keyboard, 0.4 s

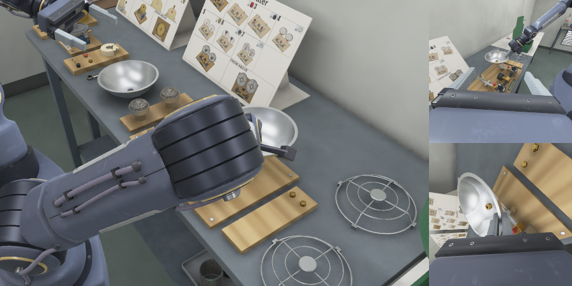R 74 656 729, 17 76 62, -18 65 -74, 6. L -272 469 945, 88 26 -40, -43 7 -90, 110. Base. Camera 765, 0 65 76, 100 1 0

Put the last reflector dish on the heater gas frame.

R> z29
